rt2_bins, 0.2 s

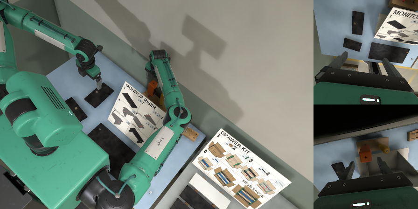R 706 67 255, 0 0 -100, -2 -100 0, 70. L 419 248 379, 0 0 -100, -1 -100 0, 110. Base. Camera 12 -323 1378, 45 21 -86, 63 -77 14

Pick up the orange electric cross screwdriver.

0 130 127 124 128 128 126 92 128 128 128 128 128 128 0 128 128 128
